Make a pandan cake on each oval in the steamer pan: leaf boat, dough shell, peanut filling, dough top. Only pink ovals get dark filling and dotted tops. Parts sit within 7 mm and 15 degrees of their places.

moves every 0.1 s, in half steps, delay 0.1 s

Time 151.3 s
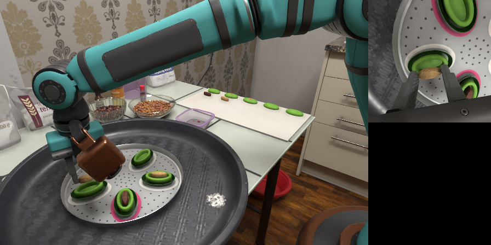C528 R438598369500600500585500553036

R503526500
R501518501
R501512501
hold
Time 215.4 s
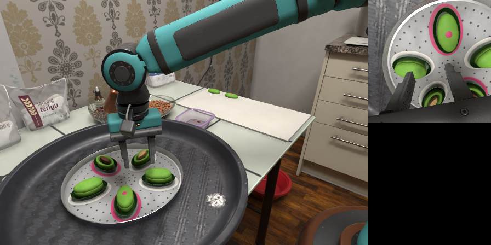C528 R472589378500600500405500469049

R565496618501486499500
R564496619501486499500
R565498618501486499500
R565496621500488500500
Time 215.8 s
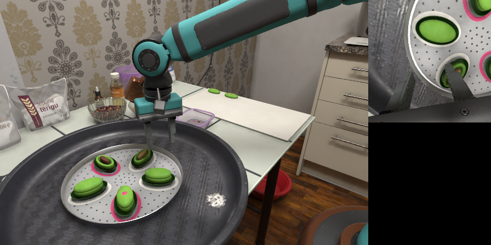C528 R484589399500600500408500461049

R567498619500486500500
R565496621501486501500
R564498619503486500500
R564498619503486500500
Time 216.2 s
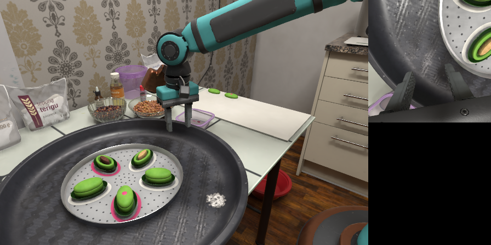C528 R495589420500600499411499454049

R564498619501486499500
R565498618500486500500
R565498618500488500500
R565498618501488499500
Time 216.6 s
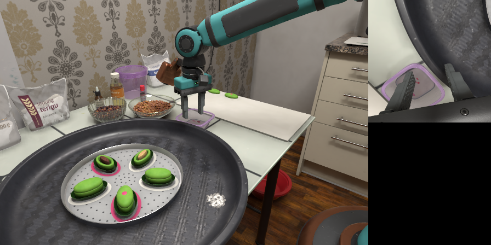C528 R506589441500600499416499446049

R564498619501486499500
R564498619503486500500
R564498619501486501500
R565496618503486500500
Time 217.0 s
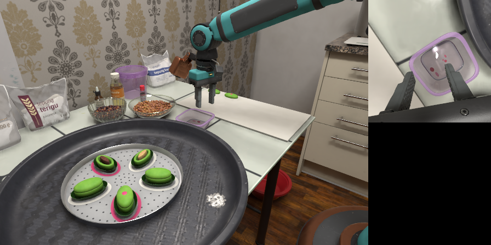C528 R518589463500600499420499440049

R564498617501486499500
R562498618501486499500
R562498618501486499500
R564498619501486499500
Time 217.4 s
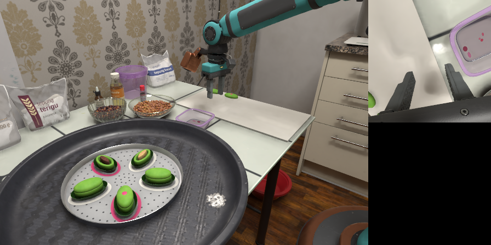C528 R529589484500600499426499433049

R564498617501488499500
R564496617500488500500
R564498617500486500500
R562504615500486500500
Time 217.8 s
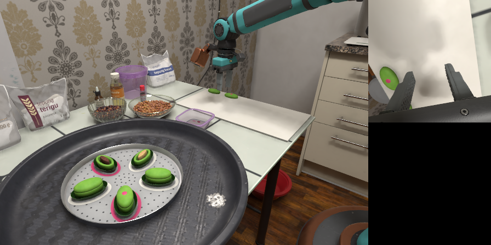C528 R540589505500600499432499427049

R558514611503486500500
R549528592503490500500
R537542570503492500500
R524542538501496499500
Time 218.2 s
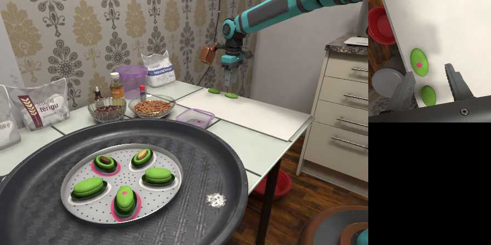C528 R550594522499600499437499422049

R511534517
R503516503
R501506499
hold
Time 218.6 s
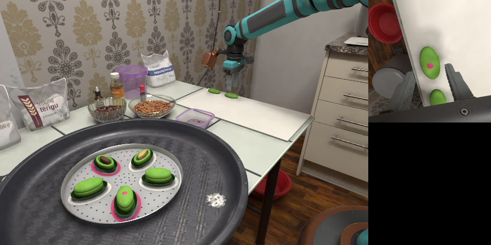C528 R551598525500600499438500422049

hold
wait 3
R499496496
hold
R499496496
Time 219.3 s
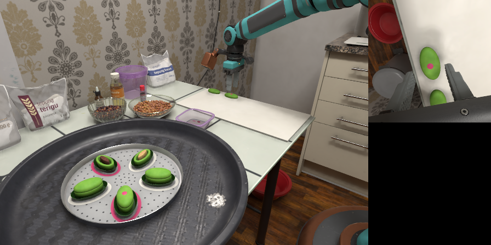C528 R551598525500600500438500422049

hold
hold
R500510497
R500524497
R499536499
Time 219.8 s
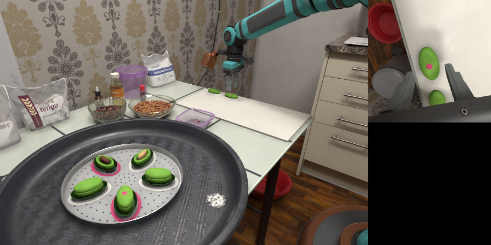C528 R551600525500600500438500422049

R500538500501498501500
R501532499
R501524499501500501493
R500514497500500500500
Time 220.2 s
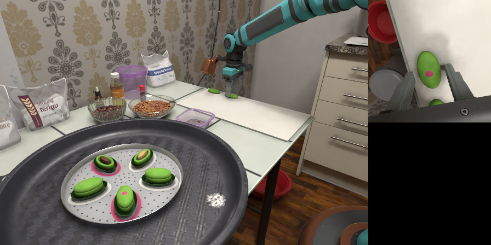C528 R551607525500600500438500421042

R500508497
hold
hold
R501496499500500500492
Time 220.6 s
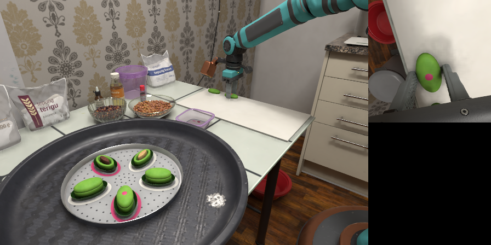C528 R551608525500600500438500421042

hold
hold
hold
R500498497500500500493
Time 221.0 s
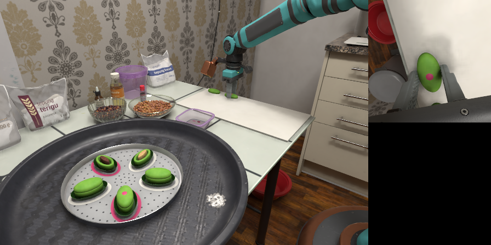C528 R551608525500600500438500421035

hold
hold
hold
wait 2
R501486499
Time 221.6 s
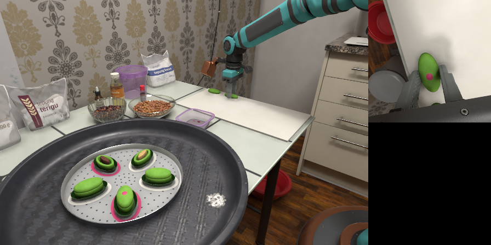C528 R551608525500600499438500421031

R500472497503500500500
R497446494
R492424486
R473414467
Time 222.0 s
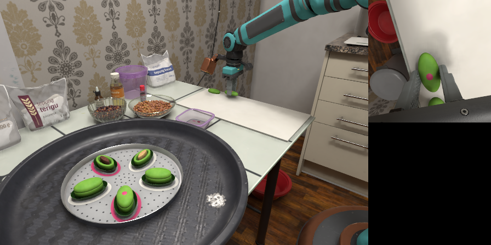C528 R550601524500600501438500421031

R452418443
R432444419500502500500
R422466406
R418486399
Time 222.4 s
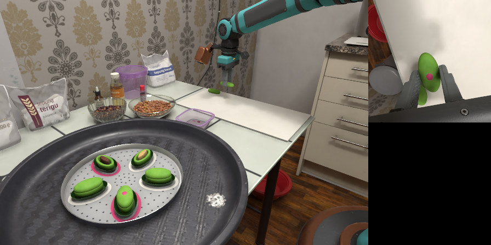C528 R540590512500600501438501422031

R416494397
R415496396
R416498397
R416498397499502501500
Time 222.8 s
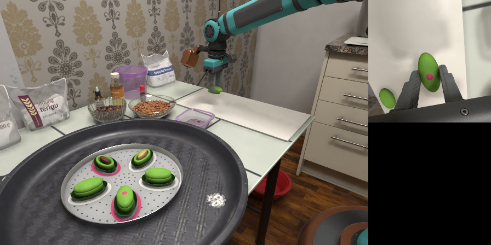C528 R525590494500600501437501422031

R416498397
R415496399
R413496397
R416496397
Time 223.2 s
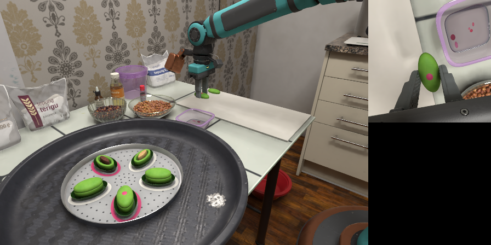C528 R509589477500600501437501423031

R416498397
R416498397500502500500
R415498399
R415498399
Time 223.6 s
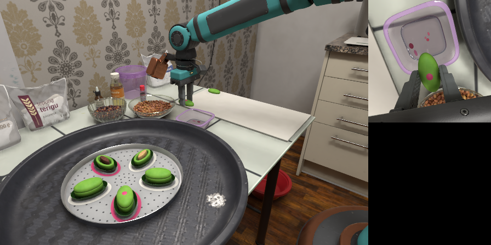C528 R494590459501600501436501423031

R415498399
R416498397
R418498399499502501500
R418496399
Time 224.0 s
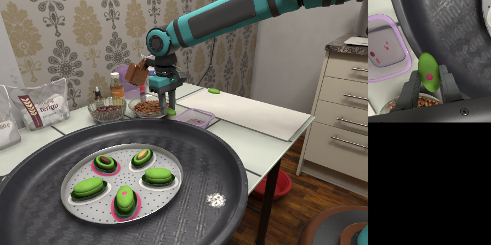C528 R479590441501600501436501423031

R416496400
R416498400
R416498400
R416498400
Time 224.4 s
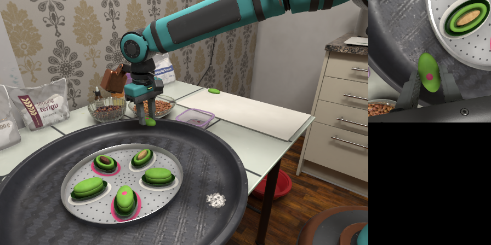C528 R463590423500600501435501424031

R416500400
R418502402499502501500
R422508403
R430514414
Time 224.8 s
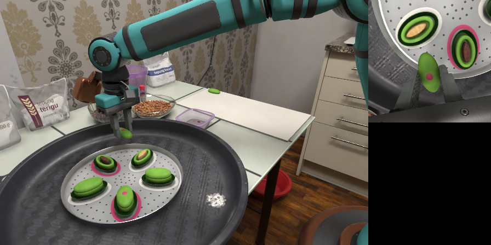C528 R448590406500600501435501424031

R443522430
R464524457
R482520476
R496512493
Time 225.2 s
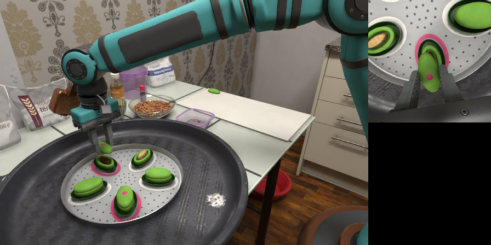C528 R440595396500600501435501424031

R500504497
hold
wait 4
R504496501
R504496504
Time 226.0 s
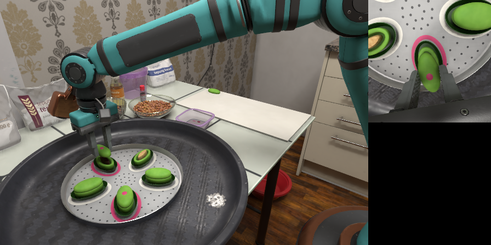C528 R440596395500600500435500424031

hold
R503498503
hold
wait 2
R503508500
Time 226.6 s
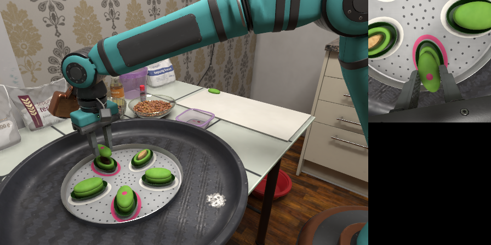C528 R440596396500600500435500424031

R501520499
R501530499
R501528499
R503520500
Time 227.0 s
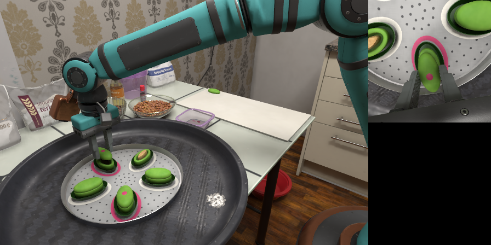C528 R440600396500600500435500424031

R503512500
hold
R501500501500502500518
hold
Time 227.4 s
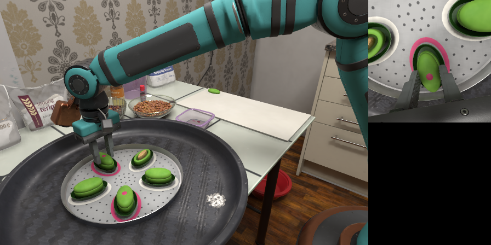C528 R440603396500600500435500424031

hold
hold
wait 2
R503486500
R504472501
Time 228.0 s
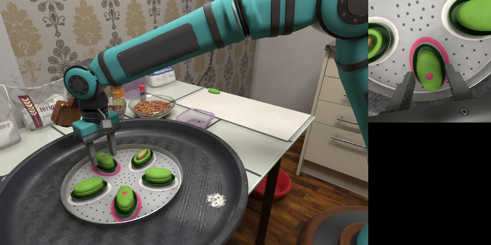C528 R440602396500600500434500425049

R510450510
R518436524
R535436556
R554450584
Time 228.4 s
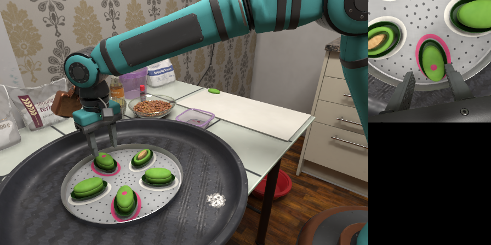C528 R443593399500600500434500425049

R567468605
R572482611
R572492611
R572496611500498500500
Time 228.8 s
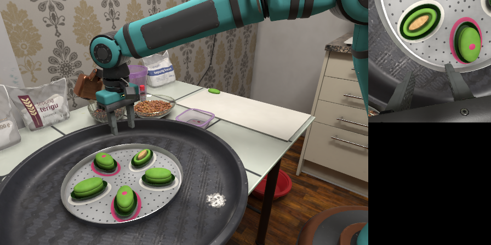C528 R454589418500600500434500425049

R572496611
R572496611
R574496612
R574498612
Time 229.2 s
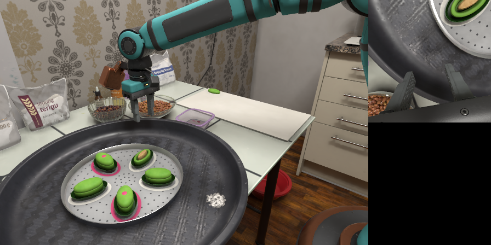C528 R467589438500600500435500424049

R572496611
R572498611
R572498611
R571498612
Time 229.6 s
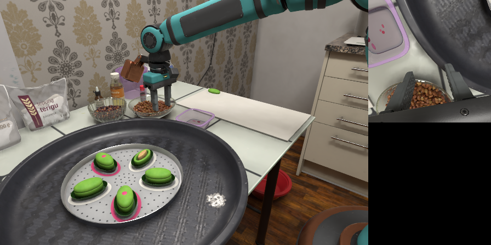C528 R480589458500600500435499424049

R572496611
R572498611
R572498611
R571498610
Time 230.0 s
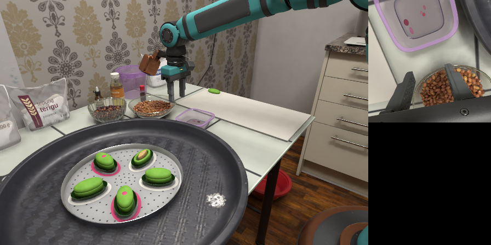C528 R493589478500600500435499424049

R571498610
R571498610
R572496611
R572496611
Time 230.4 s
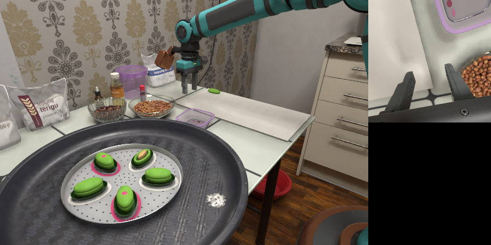C528 R505589497500600499435499424049

R572496611
R571498610
R571498610
R572498608
